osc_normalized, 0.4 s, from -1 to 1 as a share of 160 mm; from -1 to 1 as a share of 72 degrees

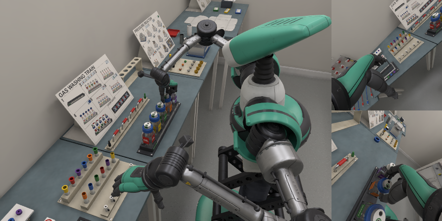R 441 -259 129, 0 -2 -100, -21 -98 2, 55, tips 15 12 124, 24 82 125, 6 82 126, -10 41 66, -22 40 59. L 378 433 298, -1 0 -100, -94 34 1, 96, tips 15 12 123, 21 -106 124, 4 -106 125, -13 -107 122, -28 -104 102. Base. Camera 231 828 908, 15 -77 -62, -98 -18 -2

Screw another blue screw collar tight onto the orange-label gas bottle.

[-0.003, 0.001, -0.001, 0.000, 0.015, 0.642, -0.15, 0.000, 0.000, 0.000, 0.000, 0.000, 0.000, 0.000, 0.000, 0.000, 0.000, 0.000, 0.000, 0.006, -0.001, 0.007, 0.000, 0.000, 0.000, 0.000, 0.000, 0.000, -1.00, 0.000, 0.000, 0.000, 0.000, 0.000, 0.000, 0.000, 0.000, 0.000, 0.000, 0.000, 0.000, 0.000, 0.000, 0.000, 0.000, 0.000, 0.000]
